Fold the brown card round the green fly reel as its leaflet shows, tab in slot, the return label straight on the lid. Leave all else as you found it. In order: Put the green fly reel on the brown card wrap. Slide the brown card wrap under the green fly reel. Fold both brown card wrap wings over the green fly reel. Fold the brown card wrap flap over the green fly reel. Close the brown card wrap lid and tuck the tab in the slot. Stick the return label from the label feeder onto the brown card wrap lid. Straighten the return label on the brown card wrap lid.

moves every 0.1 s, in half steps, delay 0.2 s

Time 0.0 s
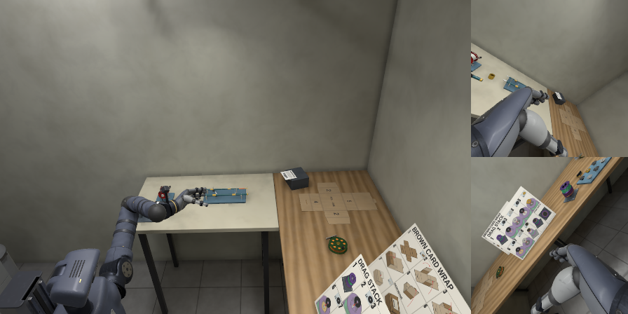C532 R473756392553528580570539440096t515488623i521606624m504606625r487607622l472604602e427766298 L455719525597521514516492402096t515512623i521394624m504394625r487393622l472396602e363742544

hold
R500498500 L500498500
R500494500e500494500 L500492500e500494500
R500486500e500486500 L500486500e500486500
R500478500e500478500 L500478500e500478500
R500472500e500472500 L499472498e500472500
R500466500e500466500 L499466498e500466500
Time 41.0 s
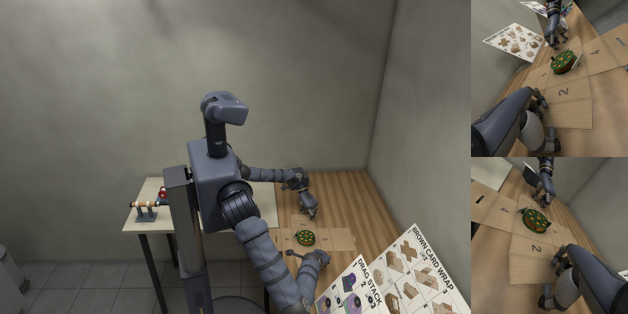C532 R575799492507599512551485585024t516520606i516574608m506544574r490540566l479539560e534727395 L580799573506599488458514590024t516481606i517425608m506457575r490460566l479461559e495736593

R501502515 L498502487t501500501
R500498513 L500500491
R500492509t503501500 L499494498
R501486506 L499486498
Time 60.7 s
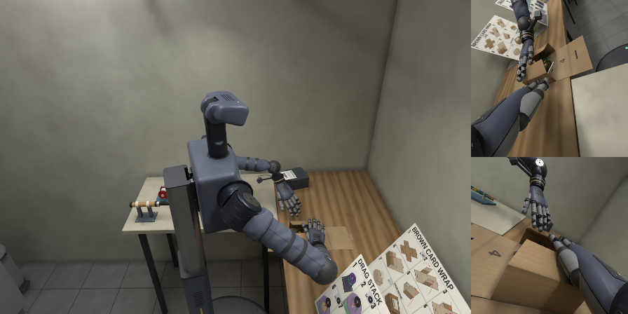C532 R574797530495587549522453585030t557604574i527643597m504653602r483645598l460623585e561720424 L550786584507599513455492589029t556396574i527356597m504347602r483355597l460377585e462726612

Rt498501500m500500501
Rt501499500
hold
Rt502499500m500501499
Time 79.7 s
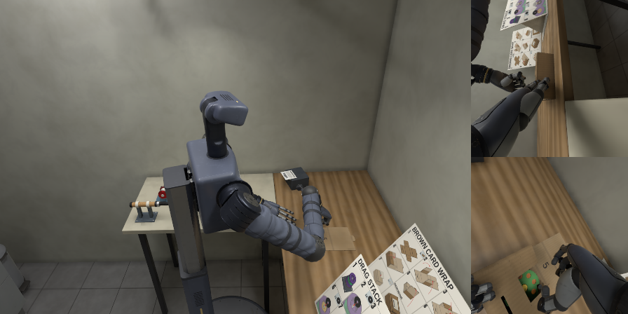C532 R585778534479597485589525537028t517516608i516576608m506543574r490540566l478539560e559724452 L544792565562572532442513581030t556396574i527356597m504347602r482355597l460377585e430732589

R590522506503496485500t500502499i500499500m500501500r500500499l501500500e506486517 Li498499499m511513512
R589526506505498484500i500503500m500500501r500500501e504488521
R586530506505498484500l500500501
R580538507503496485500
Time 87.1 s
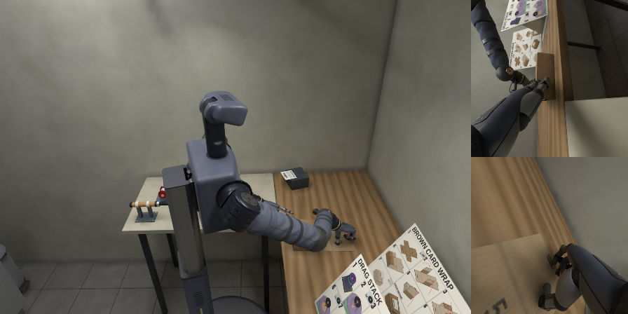C532 R618799526515596478591495542024t516520606i516575607m506543575r490540565l479539559e562719458 L544792565562572532443514581029t556396574i527357598m504347603r482355597l460377585e430732590

Li496499499
Rt500500501i500499502
hold
Li496499499
R500508496
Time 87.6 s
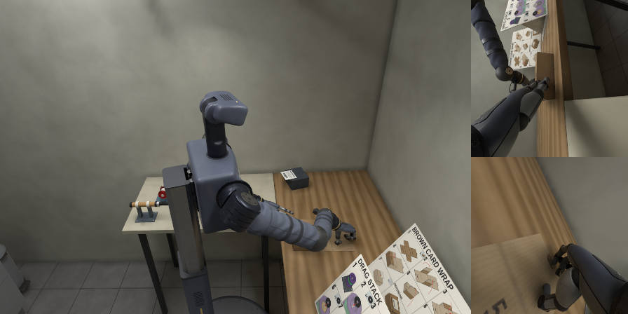C532 R618799526515596478591495542025t517519606i516575607m506543575r490540566l479539559e562719458 L544792565562572532443513581030t556396574i527357598m504346602r482355597l460377585e430732590

R498508492499502503500t500500499
hold
R502510495498502501500i500498501
R502510495 Li495499498m512512511
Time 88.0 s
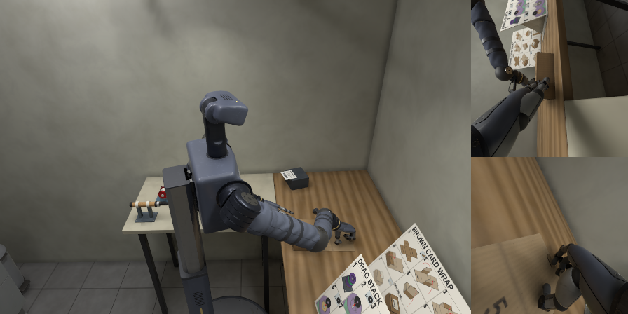C532 R617799526515597478591496541025t517519606i516576608m506543575r490540566l479539559e562719457 L544792565562572532443513581030t556396574i527357598m504346601r482355597l460377585e430732590

R504508494
R511498495498502505500 Li496499497
R521488494496502509500i500497500 Li496499497
R531480495493500517500 Li496499496
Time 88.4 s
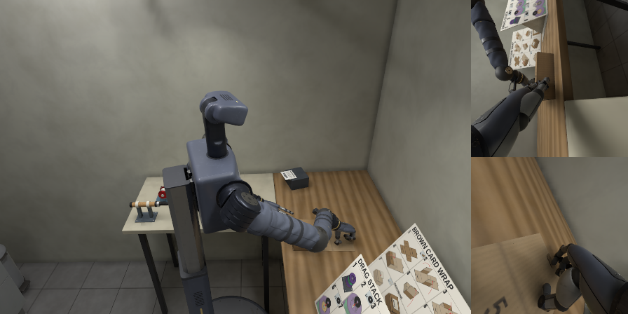C532 R617799526515596478591496541025t517519606i516575608m506543575r490540566l479539559e562719457 L544792565562572532443513581029t556396574i526357598m504346602r482355597l460377585e430732589

R534480496489500523500i500500499 Li496498495
R529488478490500521500i500501499 Li496498495m512512511
R520496465494500514500 Li496497494
R513500469497500508500i500501500 Li497495493
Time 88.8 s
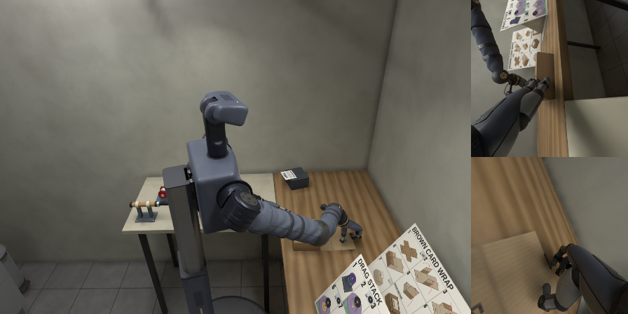C532 R623795524502596472591510540024t517519606i516573608m506543575r490540566l479539559e564715461 L544792565562572532443513581030t556396574i526357595m504346602r482355597l460377585e430732590

Li497499500
Li498501502m512513511
R501502502 Li501503506
Li502503505m510512510
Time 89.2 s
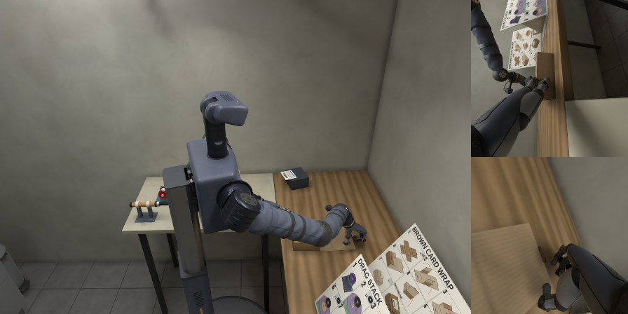C532 R624795519497596471590515540025t517519606i516574607m506543575r490540566l479539559e565714459 L544792565562572532442513581031t556396574i524353591m505347602r482355597l460377585e430732589

Li502504505m510512511
Li502503504
Li503503503m509512511
R500504500 Lm509511510
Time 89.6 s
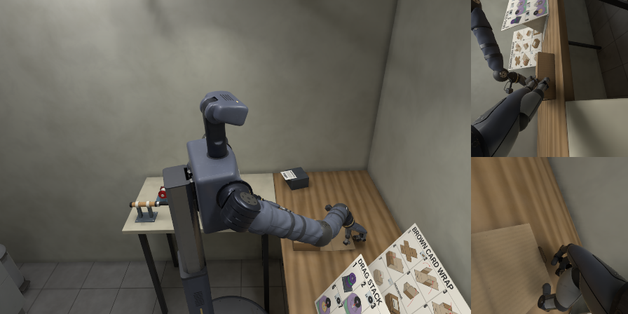C532 R624795519497596471590515540025t517519606i516574607m506543575r490540566l479539559e565714459 L544792565562572532442514581030t556396574i525354593m506348603r482355597l460377585e430732589

R495516498497500504500 Li503503504
R487528497496500506500 L502514504i503505507m508511510
R482522500e496504505 Li503506508
R479510502499500503500e503500492 L503516505i503506507m508510509
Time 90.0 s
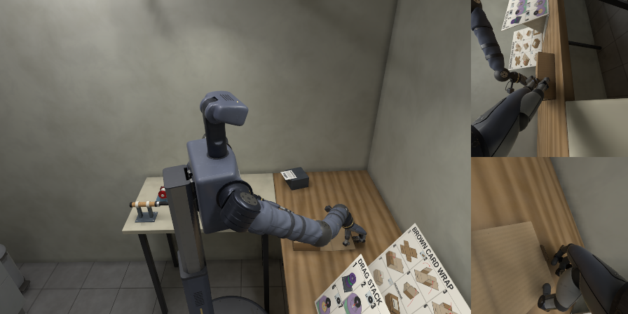C532 R623797519496595470590517540025t517519606i516574607m506543575r490540566l479539559e565715459 L544792565562572532442514580030t556396574i526354593m506347603r482355597l460377585e430732589

R480500501 L505516504i503505506
R482498500 Li503507507m507509509
R489490501499500498500 Li503506507m507509508
R490482503501500497500 Li503507507m506508508
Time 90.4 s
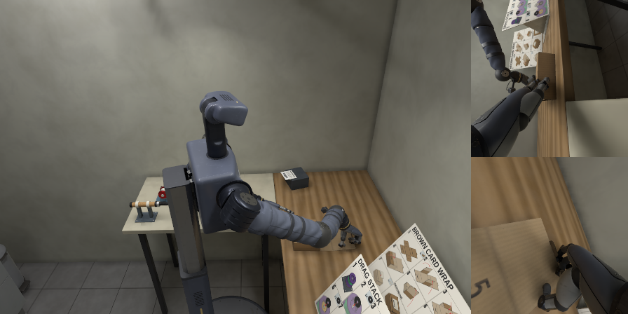C532 R618798519494595469590518540025t517519606i516574607m506543575r490540566l479539559e565715459 L544792565562572531443515581030t556396574i526354594m506348603r482355597l460377585e430732590

R490470503503500496500 Li503507508
R489460501503500496500 Li504508509m506508507
R485456501504500494500
R483458502504500491500m500500499 Lm505507507
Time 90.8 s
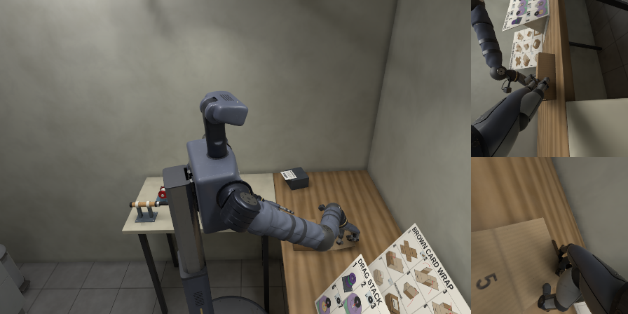C532 R616793519497595470590515540025t517519606i516575608m506543575r490540566l479539559e566715454 L545792565562572531443515581030t556396574i526355594m506348604r482355597l460377585e431732590

R489474501504500494500 Lm505507506
Ri500498499 Lm505506506
Ri500497499 Lm504506506
Ri500497498 Li504508509
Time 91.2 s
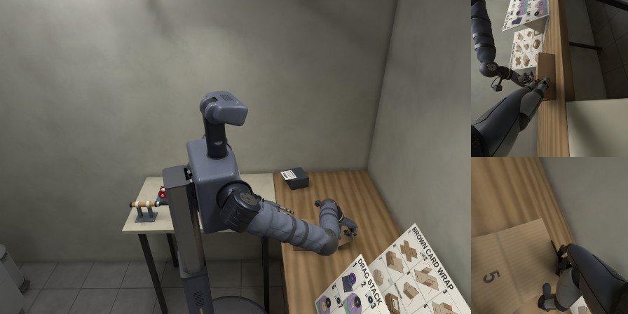C532 R613786519502596473591509540026t517519606i516576608m506543574r490540566l479539559e568713448 L544792565562572531443515581030t556396574i526355595m506348604r482355597l460377585e431732590

R500500500500500500500t499495503i500502501 Lm504506506
R485488501508500494500t499490511i499512514m499501501 Li505509509m504505505
R467474501514498488500t499486517i499515518
R453456499516498487500t499488514i501508513e502496452 Li503508507
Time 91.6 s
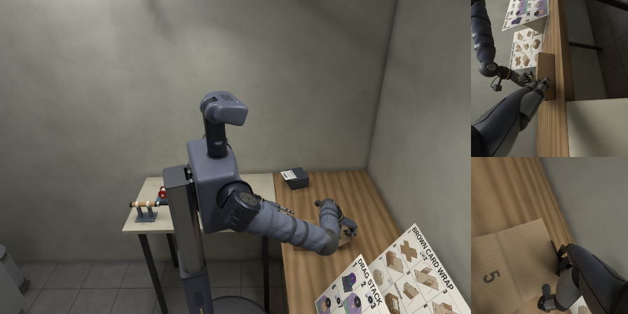C532 R613785519503596473591509540029t516516608i516578610m506543574r490541566l479539559e568713448 L545792565562572531443515581030t556396574i526355595m505348603r482355597l460377585e431732590

R442444500515498490500t502493506i502499505m501500500e504490455 L502510504i501506504
R433444500514498493500t501499501i502494502 Li501500500
R425450502514498493500t501499500 Li496493494
R411458502514496493500 Li495491492m506508509
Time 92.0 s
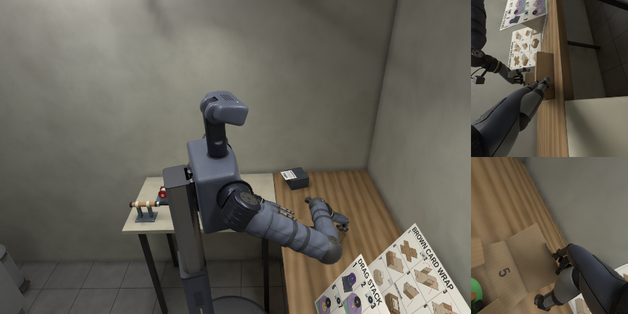C532 R602775520512598485591495542051t517503624i516592627m506544574r490541566l479539559e568713438 L545792565562572532443513581025t556396574i532366606m503346600r482355597l460377585e431732590

R401468503514496493500t498499500i500498500e486516482 Li498496496
R394484504513496495500e482524491 Li497496496m507509509
R396500503513496495500i499500499e476534497 Li497497497
R403516503514496493500e470540499 Li496497497m508509509
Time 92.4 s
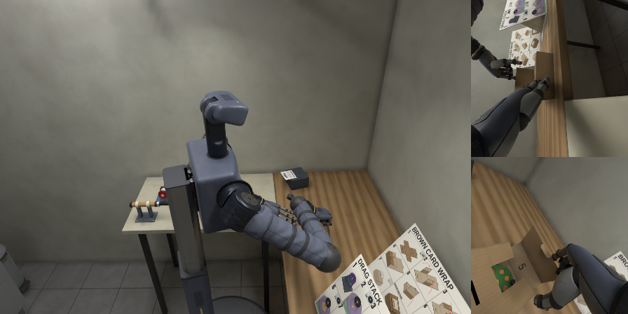C532 R583766521518598496589485543050t516502624i516589627m507544574r490541566l479539559e566715432 L545792565562572532442513581029t556396574i529359599m503345600r482355597l460377585e431733589

R413528502514496493500i499500499e468540498 Li497498497m508509510
R430538500514496493500 Li497499498m508510510
R445542499512496494500i500500499 Lm509510511
R463544498510498493500 Lm509511511
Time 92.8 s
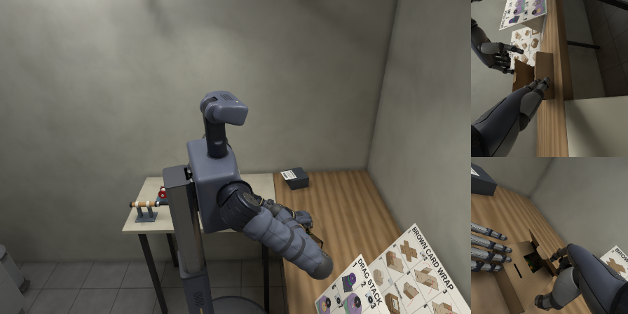C532 R563770522523597507587476543050t515502624i515591626m507544574r490540566l479539559e560723431 L545792565562572533442513581031t556396574i527356596m503345600r482355597l460377585e431733589

R478542500506498495500 Li497500500
R487534500503498496500 Lm509510510
R492524502e496506505 Lm510511510
R496514502 Li497500501
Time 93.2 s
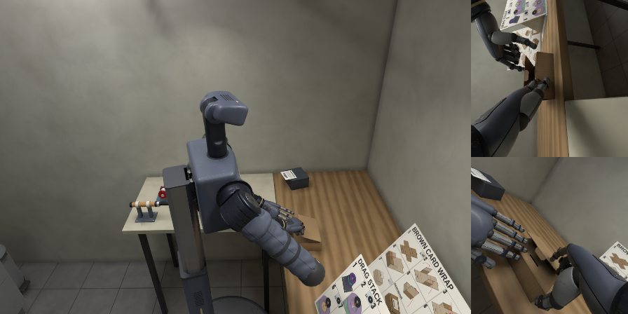C532 R555778522528595514585469543051t515502624i515593625m507544574r490541566l479539559e553729430 L545792565562572532443513581030t556396574i527356595m503346601r482355597l460377585e431733589

hold
R503502501
Ri500498501 Li497502502m511511511
Li497503503
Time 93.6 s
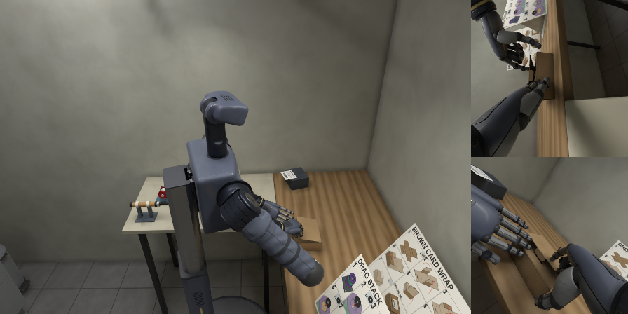C532 R554781522528595514584468543051t515502624i515592625m507544574r490541566l479539559e553730431 L545792565562572532443513581030t556396574i527356596m503346601r482355597l460377585e431733589

Li497502501
Li497500500
hold
Lm512511510
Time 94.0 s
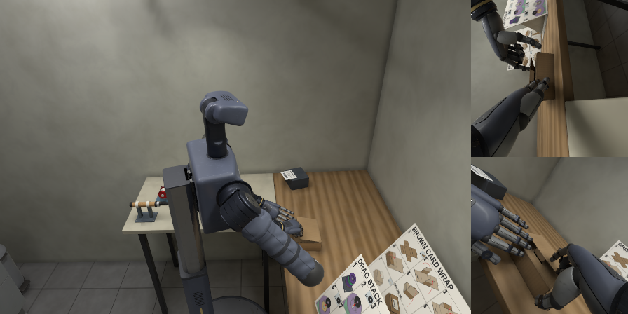C532 R554781522528595514584468543051t515502624i515591626m507544574r490540566l479539559e553730431 L545792565562572532443513581030t556396574i527356596m503347602r482355597l460377585e431733589

R504502500i501499500
R507502501
R507504501
R504506500 Lm512512511
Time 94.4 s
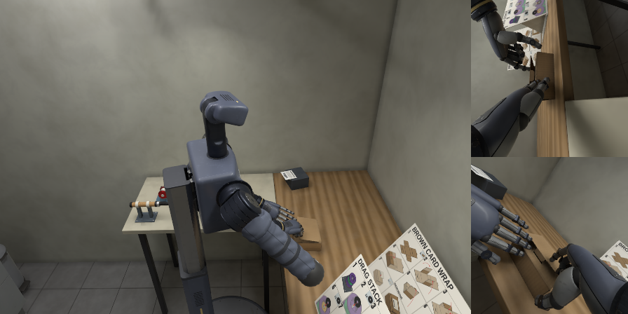C532 R555781522528595514584468543050t515502624i515591626m507544574r490541566l479539559e553730431 L545792565562572532443513581030t556396574i527356597m503346602r482355597l460377585e431733589

hold
Li497501500m513512511
Ri499501500
hold
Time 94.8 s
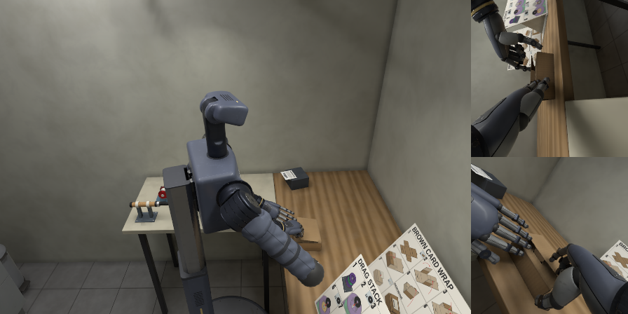C532 R555781522528595514584468543050t515502624i516591626m507544574r490541566l479539559e553730430 L545792565562572532443513581030t556396574i527356597m503346602r482355597l460377585e431733589

hold
Li497500500
R503502501
R504502500 L500512504
R505502502 L498512505m513512511
hold
Ri500500499
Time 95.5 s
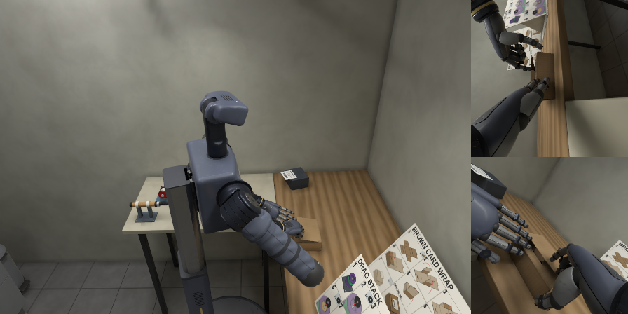C532 R555781522528595514584468543051t515502624i515592626m507544574r490540566l479539559e553730430 L545792565562572532442513581030t556396574i527356596m504346602r482355597l460377585e431733589

hold
hold
hold
L496512505i497500501m513513511
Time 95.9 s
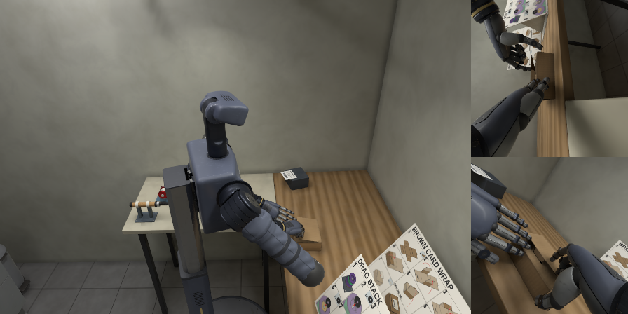C532 R556781522528595514584468543051t515502624i515592625m507544574r490541566l479539559e553730430 L545792565562572533442513581030t556396574i527356595m504346602r482355597l460377585e430733589

Ri500500501 L493512504
L493512504i497502502
hold
hold
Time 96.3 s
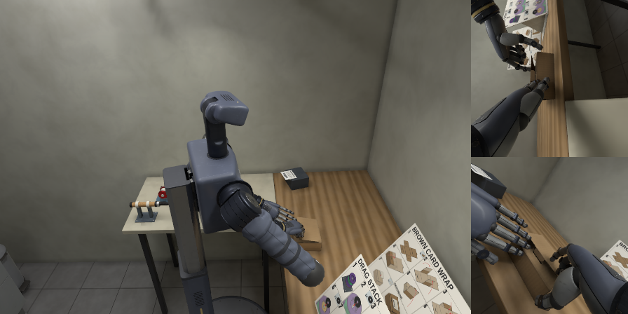C532 R556781522528595514584468543051t515502624i515592625m507544574r490541566l479539559e553730430 L544792565562572533442513580030t556396574i526356596m504347602r482355597l460377585e430733589

Li497502502
Ri501499500 Li497502503
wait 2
Li497501502
R503502501
R503504501 Li497502502
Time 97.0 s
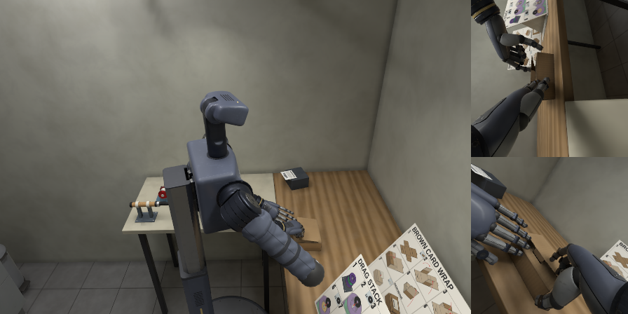C532 R556781522528595514584468543051t515502624i515592625m507544574r490541566l479539559e553730430 L544792565562572533442513580029t556396574i526357597m504347602r482355597l460377585e430732589

R500506500 Li497504504m513512511
R500508500 Li497503503
R501508502 Li498501501
R503506501i499499500 Li498500500m513511510
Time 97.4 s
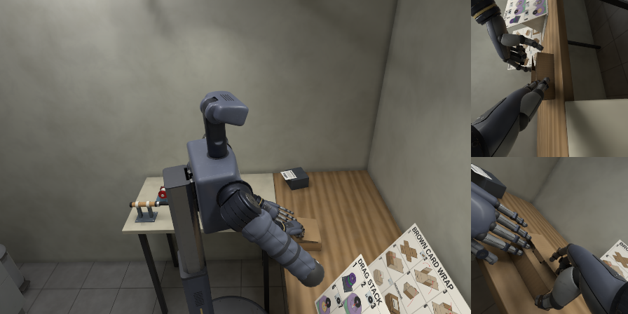C532 R556782522528595514584468543051t515502624i516592625m507544574r490541566l479539559e553730430 L544792565562572533442513580029t556396574i526357597m504347602r482355597l460377585e430732589

R501506502
Li498500500
Li498500500
Li498500499
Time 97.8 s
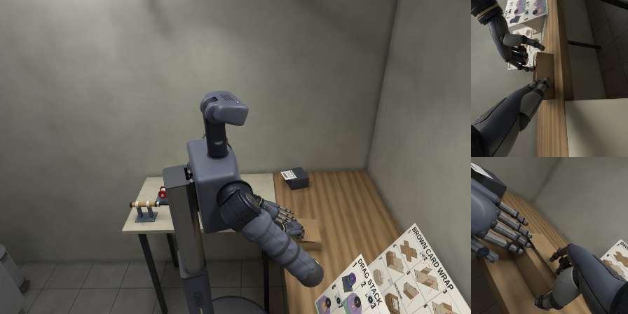C532 R556783522528595514584468543051t515502624i515592625m507544574r490541566l479539559e552731430 L544792565562572533442513580030t556396574i527357597m504346602r482355597l460377585e430732589

hold
Li498500500
Li498501501
hold
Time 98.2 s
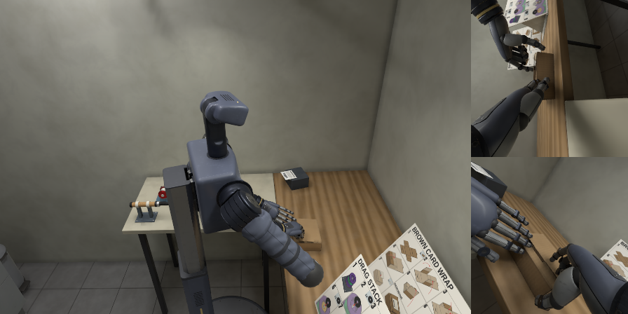C532 R556783522528595514584468543051t515502624i515592625m507544574r490541566l479539559e552731430 L544792565561572533442513580030t556396574i527356596m504346602r482355597l460377585e430732589

R502506499
R502512499 Li498501502
R503516501i501500500 Li498502502
R501516502 Li498501501
Ri501500501 Lm513512510
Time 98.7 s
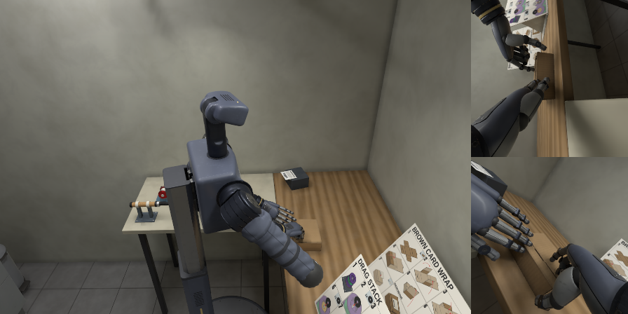C532 R556785522528595514584468543051t515502624i515592625m507544574r490541566l479539559e552731430 L544792565561572533442513580030t556396574i527357597m504346602r482355597l460377585e430732589

Li498501501
hold
Ri501497500
Li498501502
hold
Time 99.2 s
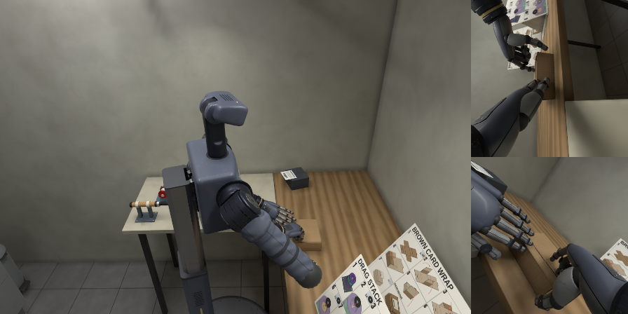C532 R556785522529594515584467543052t515502624i515593626m507544574r490541566l479539559e551732430 L544792565561572533442513580029t556396574i526357597m504347602r482355597l460377585e430733588

Ri501496501 Li498500501
hold
R503504501 L497506504i498501501
R504470500i501496501e515486499 L497468504i498503503
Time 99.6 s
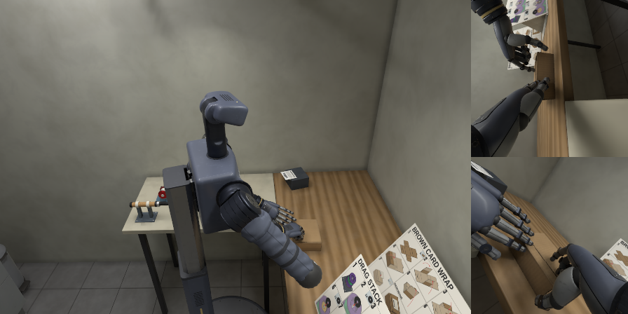C532 R556785522529594515584467543052t515502624i515593625m507544574r490541566l479539559e551732430 L544792565561572533442513580029t556396574i526357598m504347602r482355597l460377585e430732588

R506436495497498504500i501495501e527474491 L498426505m512511510e480490497
R511430474495490507500i500499500e535456462 L498398505i500498497m509507506e481486503
R516450447490480512500i499502499e535442433 L498394510500498500500i500499498m498497498e486480516
R522474433488474513500e530430413 L497418538489494497500i500498498m494494495e488460542
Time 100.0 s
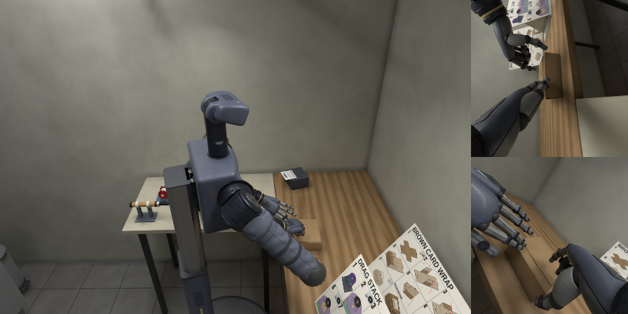C532 R556777521527595514584469545050t515502624i516589626m507544574r490541566l479539559e554729430 L544782566560573534441510580023t556396574i526360601m515356611r482355597l460377585e427731588

R525492429489472514500e519426410 L498448571478488493500i500498498m493493494
R525500431488472515500i500501500e511424411 L498474593470486490500m492493493
R524502432488472515500e505424417 L496492603468484490500
R522502433489472514500e499422424 L496498607467482488500
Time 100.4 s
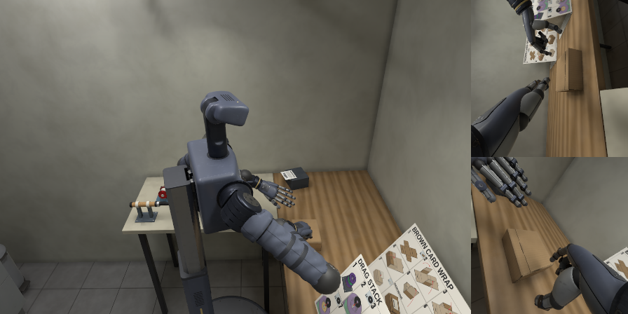C532 R561772506516598510576481562051t515502624i515591625m507544574r490541566l479539559e560715413 L543766576560574530437521575028t556396574i527357597m509350606r482355597l460377585e424723597

R520502434491474513500 L497500605469482487500
R514500457494484510500 L497498605470484489500
L497500605470484489500
L495500606470484489500
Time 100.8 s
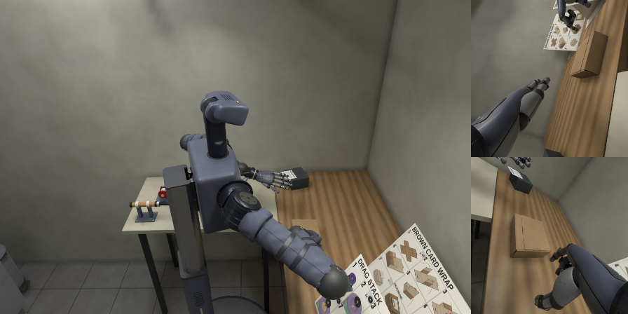C532 R565772492505600505564493576051t515502624i515592625m507544574r490541566l479539559e560699397 L542765598564574519432543559030t556396574i527356597m504346602r482355597l460377585e428701617

R501500502 L494502606470482489500
L495502604468482490500
L495500601468484490500
L495500601470484489500
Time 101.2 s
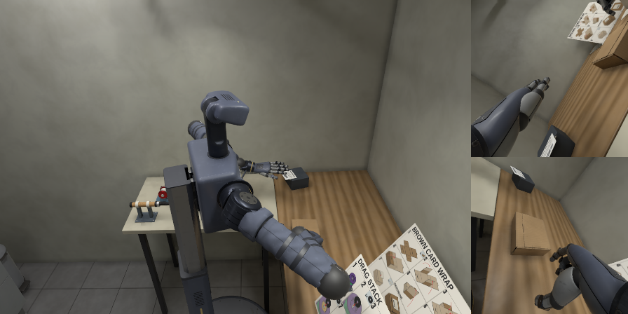C532 R565772492503600504563495577051t515502624i515592625m507544574r490541566l479539559e560697395 L542765620569572509431561539030t556396574i527356597m504346602r482355597l460377585e439686627

L496502603470482489500
L496504603468482490500
L494502595470484490500
L496500558481490494500
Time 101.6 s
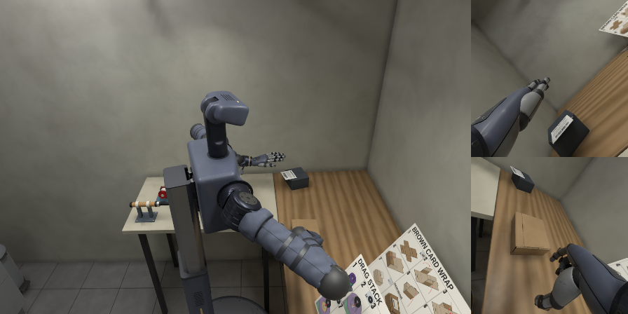C532 R565772492503600504563495577051t515502624i515592625m507544574r490541566l479539559e560697395 L541764642574567501434573514030t556396574i527356597m504346602r482355597l460377585e442691627

hold
hold
hold
L500500500
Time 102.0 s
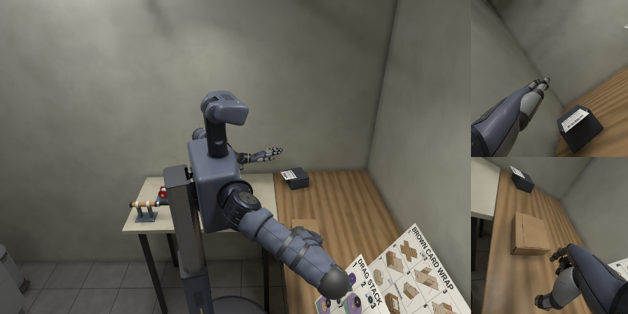C532 R565772492503600504563495577051t515502624i515592625m507544574r490541566l479539559e560697395 L541764652577564497436577502030t556396574i527356597m504346602r482355597l460377585e444697625

hold
R498500501
R497498499
hold
